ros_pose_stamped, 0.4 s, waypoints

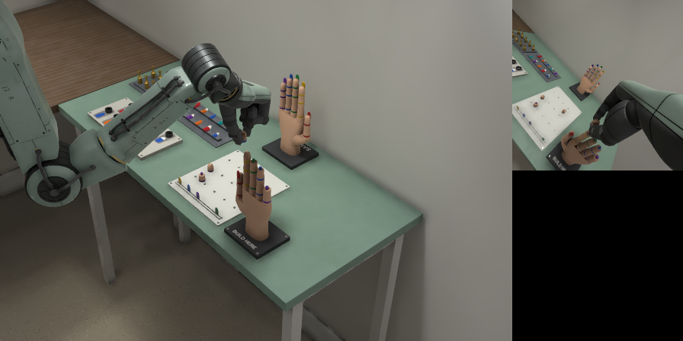R 534 35 259, 5 3 -100, 85 52 6, 2, tips 19 42 148, 21 72 150, 8 54 76, -14 52 67. Base. Camera 74 -1067 1066, 32 73 -60, 91 -41 0
pose: {position: {x: 0.5344, y: 0.0349, z: 0.2591}, orientation: {x: 0.487, y: 0.873, z: 0.025, w: 0.013}}
gripper: {position: 0.0016}
thumb: {thumb_x: 0.0195, thumb_y: 0.0423, thumb_z: 0.1484}
index: {index_x: 0.0211, index_y: 0.0722, index_z: 0.1501}
middle: {middle_x: 0.0081, middle_y: 0.0537, middle_z: 0.0759}
ring: {ring_x: -0.0135, ring_y: 0.0521, ring_z: 0.0673}
base: {forward: 0.0000, left: 0.0000, turn_left: 0.000}

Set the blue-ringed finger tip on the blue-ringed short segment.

pose: {position: {x: 0.5510, y: -0.0174, z: 0.2364}, orientation: {x: 0.615, y: 0.787, z: 0.027, w: 0.021}}
gripper: {position: 0.0000}
thumb: {thumb_x: 0.0204, thumb_y: 0.0502, thumb_z: 0.1465}
index: {index_x: 0.0220, index_y: 0.0652, index_z: 0.1471}
middle: {middle_x: 0.0081, middle_y: 0.0537, middle_z: 0.0758}
ring: {ring_x: -0.0135, ring_y: 0.0522, ring_z: 0.0673}
base: {forward: 0.0000, left: 0.0000, turn_left: -0.001}
